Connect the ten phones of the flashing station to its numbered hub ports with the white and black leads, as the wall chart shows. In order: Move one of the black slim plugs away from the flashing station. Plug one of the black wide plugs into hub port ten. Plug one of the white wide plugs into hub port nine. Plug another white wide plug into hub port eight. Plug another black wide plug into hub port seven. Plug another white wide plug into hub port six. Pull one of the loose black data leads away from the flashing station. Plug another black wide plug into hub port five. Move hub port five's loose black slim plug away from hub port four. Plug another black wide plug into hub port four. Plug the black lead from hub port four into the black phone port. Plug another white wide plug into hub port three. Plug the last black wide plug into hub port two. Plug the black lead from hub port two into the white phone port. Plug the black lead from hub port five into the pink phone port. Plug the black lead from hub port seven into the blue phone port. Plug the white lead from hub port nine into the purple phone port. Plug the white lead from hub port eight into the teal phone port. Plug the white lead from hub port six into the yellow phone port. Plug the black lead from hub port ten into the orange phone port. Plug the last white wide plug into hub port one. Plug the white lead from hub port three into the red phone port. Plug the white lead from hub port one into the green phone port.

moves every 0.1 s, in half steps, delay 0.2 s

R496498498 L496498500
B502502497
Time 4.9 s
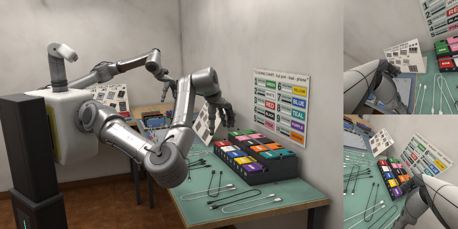C514 R544582518500600500564500577104t509490633i525612635m507613635r489613631e494581434 L496575649500600500436500423104t509510633i525388635m506387635r489387631e399536663

B507508489
B514516478
B522523468
B529530459
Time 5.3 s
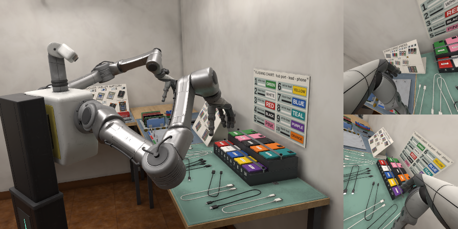C514 R543582516500600500566500575104t509490633i525612635m507613635r489613631e492581434 L498575649500600500434500424104t509510633i525388635m506387635r489387631e400536664

B534536450
R497498501 B539541442
B543544437
B546546433
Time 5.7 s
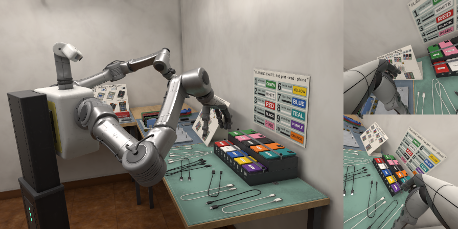C514 R538582514500600500575500566104t509490633i525612635m507613635r489613631e478581438 L511575651500600500425500434104t509510633i525388635m506387635r489387631e414536677

B547547431
B547548432
B546546434
B543544437
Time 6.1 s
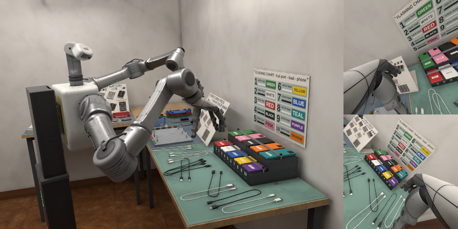C514 R529582510500600500587500550104t509490633i525612635m507613635r489613631e456581447 L531575650500600500413500450104t509510633i525388635m506387635r489387631e441536694

B539540443
B534535450
B529530458
B522523468
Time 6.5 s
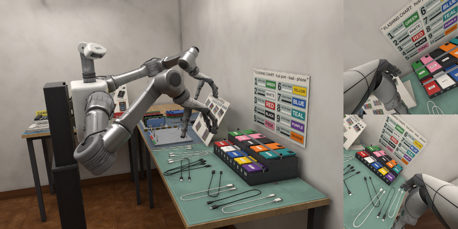C514 R521582508500600500594500533104t509490633i525612635m507613635r489613631e437582460 L548575645500600500406500467104t509510633i525388635m506387635r489387631e469536705

B514515479
B506507489
hold
hold
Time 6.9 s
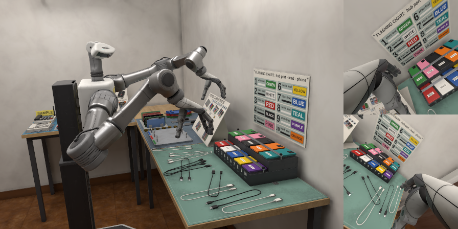C514 R518582508500600500597500525104t509490633i525612635m507613635r489613631e428582469 L556575642500600500403500475104t509510633i525388635m506387635r489387631e485535709

hold
hold
hold
hold
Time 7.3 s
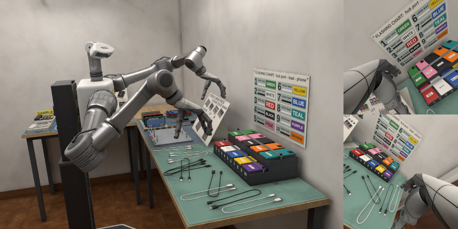C514 R517582507500600500597500524104t509490633i525612635m507613635r489613631e427581469 L556575641500600500403500475104t509510633i525388635m506387635r489387631e485535709

hold
hold
Ri499500500m500497500
Ri497500500m499479497r499486501
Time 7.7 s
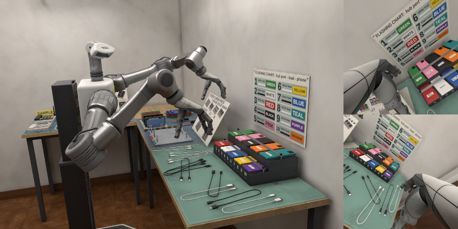C514 R517582507500600500597500524104t509490633i525612635m507613635r489613631e427581469 L556575642500600500403500475104t509510633i525388635m506387635r489387631e485536710

Ri494500500m499449481r499458493
Ri493500499m500441454r500435464
Rm501459451r501449445 L497498503
Rm501485466r502474453
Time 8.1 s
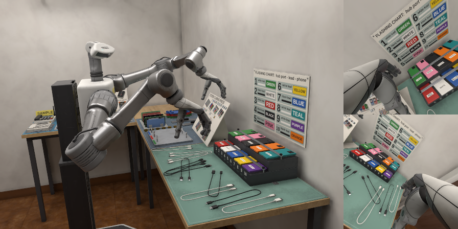C514 R517582507500600500597500524087t509490633i520612635m506574625r488583629e427581469 L556575641500600500403500475104t509510633i525388635m506387635r489387631e485536710

hold
Rm500500496r501499493
Rr500501495
hold
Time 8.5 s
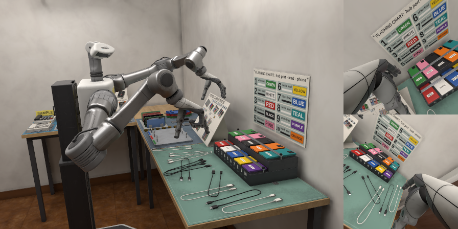C514 R517582507500600500597500524074t509490633i517612634m506547581r489542576e427581469 L556575642500600500403500475104t509510633i525388635m506387635r489387631e485536710

hold
hold
R499498504t500502501i499498501 L495498503
R503508512500502500500t501506501i500491502 L485498514
R510522524502506500500t502509501i500487502 L472498527
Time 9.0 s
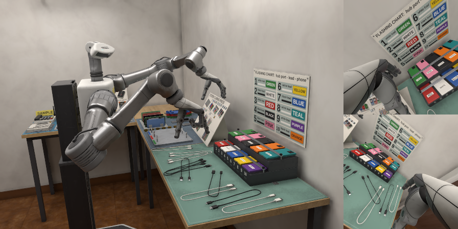C514 R517582507500600500597500524074t509490633i517612634m506547580r489544571e427581469 L556575642500600500403500475104t509510633i525388635m506387635r489387631e485536710

R521544544502514501500t502510500i500486500 L447498552
R534566564504518501500t501507500i500490498 L425498573
R541582579506522501500i500491495 L410498589
R545592586506526501500t501502498i500491492 L403498595
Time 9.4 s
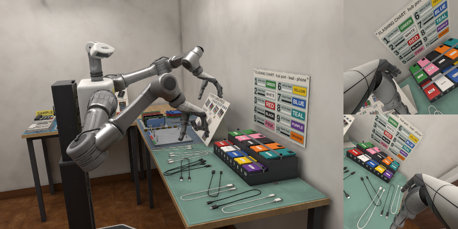C514 R520588512499600501598501519059t510498635i517599636m506547580r489544571e429581469 L550575647500600500403500475104t509510633i525388635m506387635r489387631e482535717

R547596587506526499500t501505499i500491490 L401498595
R547596587508526498500t502509496i500491492e581512520 L401500595
R547596587508526498500t502510493i500491496e592554534 L402498597
R549596587507526496500t503510490i501490499e594594552 L402498597
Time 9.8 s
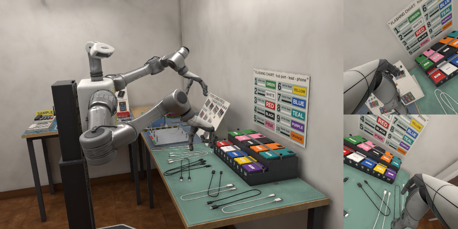C514 R530608530497600505600503501046t511504634i517586627m506547580r489544571e440577470 L530575667501600500403501475104t509510633i525388635m506387635r489387631e468535739

R550594589507526496500t502510492i501489500 L400498598
R548592591507524496500t502510495i501490500 L400498596
R545582586505520497500t502509498i501495500 L400498596
R539568577503514497500t501507500i500496500 L401498595
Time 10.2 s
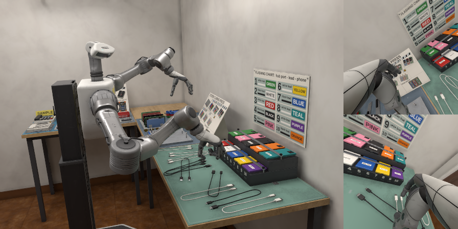C514 R541629548499599511598503482027t514517624i517574623m506547580r489544571e459593480 L510575687501600500403501475104t509510633i525388635m506387635r489387631e445535759

R528546559503508497500t501505500i500498500 L399498596
R519526539t501506500 L399498596
R508510517 L399496596
R501502504t501505500 L401496593
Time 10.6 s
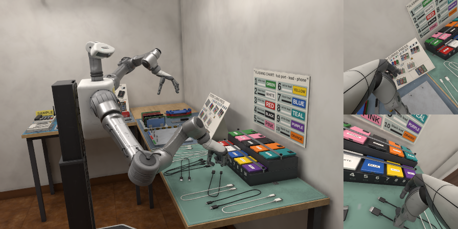C514 R550644564501599514596503471015t516527622i518568624m507547580r489544571e470611495 L489575708501600500403501476104t509510633i525388635m506387635r489387631e410534771

Rt499500500 L403496593
Rt500503499i501495498m500500499r500500499 L405498593e325456412
Rt500501500i500499500m500500501r500499500 L410498589e356476413
Rt500502500i500499500m500500501r500499500 L419498581e390494425
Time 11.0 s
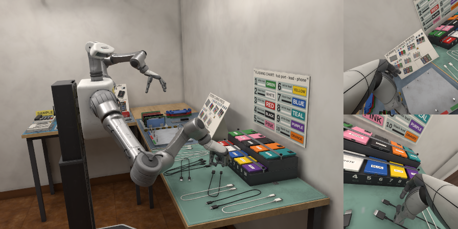C514 R551645567502599514596502471009t517532622i518568624m507547580r489544571e472613498 L467575728500600500403500476104t509510633i525388635m506387635r489387631e365524762

Rt500506499i500495499m500500498r500500498 L440498559e431504451
Rt500500501i500501500m500501500r500501500 L461500536e463514476
R500500500t500500501 L481500517e486512495
Rm500500502
